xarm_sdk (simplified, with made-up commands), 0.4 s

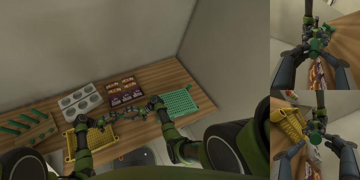R 387 12 149, -8 100 4, 33 -1 94, 51, tips 0 -34 145, 12 33 146, -12 34 146. L 383 72 150, 23 -97 -4, -33 -4 -94, 17, tips 0 17 144, 12 -19 147, -12 -15 146. Base. Camera 99 -10 973, 50 -7 -86, -14 -99 0
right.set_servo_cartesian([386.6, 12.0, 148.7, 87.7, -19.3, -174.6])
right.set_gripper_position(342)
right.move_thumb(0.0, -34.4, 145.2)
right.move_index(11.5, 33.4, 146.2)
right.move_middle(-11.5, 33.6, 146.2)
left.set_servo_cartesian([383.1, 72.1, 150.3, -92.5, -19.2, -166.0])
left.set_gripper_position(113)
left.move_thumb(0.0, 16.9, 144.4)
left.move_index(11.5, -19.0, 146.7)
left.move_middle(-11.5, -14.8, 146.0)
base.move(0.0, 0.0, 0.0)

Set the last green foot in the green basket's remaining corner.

right.set_servo_cartesian([385.3, 31.2, 149.1, 87.2, -19.4, -174.1])
right.set_gripper_position(248)
right.move_thumb(0.0, -27.0, 145.2)
right.move_index(11.5, 26.1, 146.2)
right.move_middle(-11.5, 26.3, 146.3)
left.set_servo_cartesian([383.0, 72.2, 150.3, -92.5, -19.2, -166.0])
left.set_gripper_position(12)
left.move_thumb(0.0, -3.1, 136.4)
left.move_index(11.5, 3.0, 137.7)
left.move_middle(-11.5, 1.8, 139.1)
